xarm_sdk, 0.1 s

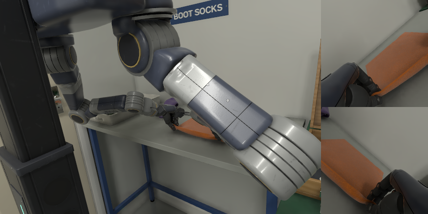R 424 -193 30, 34 5 -94, 93 13 34, 2, tips 15 36 124, 22 52 126, 4 53 126, -13 47 122, -27 49 109. L 423 14 30, 34 -5 -94, -93 13 -34, 0, tips 14 -37 126, 21 -51 126, 4 -50 126, -13 -47 122, -27 -49 109. Base. Camera -247 -522 384, 71 64 -29, 64 -76 -11
right.set_servo_cartesian([424.3, -193.3, 29.7, 160.1, -0.2, 98.2])
right.set_gripper_position(13)
right.move_thumb(15.1, 35.9, 124.5)
right.move_index(22.2, 52.2, 126.1)
right.move_middle(4.2, 52.7, 126.3)
right.move_ring(-12.6, 47.3, 121.8)
right.move_little(-27.2, 49.3, 109.1)
left.set_servo_cartesian([422.8, 14.2, 29.8, -159.9, -0.2, -97.9])
left.set_gripper_position(0)
left.move_thumb(14.5, -36.9, 125.7)
left.move_index(21.1, -50.7, 125.7)
left.move_middle(3.7, -49.6, 126.5)
left.move_ring(-12.8, -47.1, 122.1)
left.move_little(-27.2, -49.0, 109.3)
base.move(0.0, 0.0, 0.0)

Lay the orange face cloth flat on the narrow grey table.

right.set_servo_cartesian([425.7, -193.4, 28.1, 160.3, -0.2, 98.2])
right.set_gripper_position(0)
right.move_thumb(16.8, 54.7, 117.8)
right.move_index(20.3, 40.4, 121.5)
right.move_middle(4.6, 46.1, 122.9)
right.move_little(-27.1, 49.9, 109.0)
left.set_servo_cartesian([424.7, 15.0, 28.7, -160.2, -0.1, -97.8])
left.move_thumb(16.7, -61.2, 116.9)
left.move_index(20.0, -40.4, 120.9)
left.move_middle(4.6, -41.9, 122.5)
left.move_little(-27.1, -48.9, 109.3)
base.move(0.1, 0.0, 0.0)
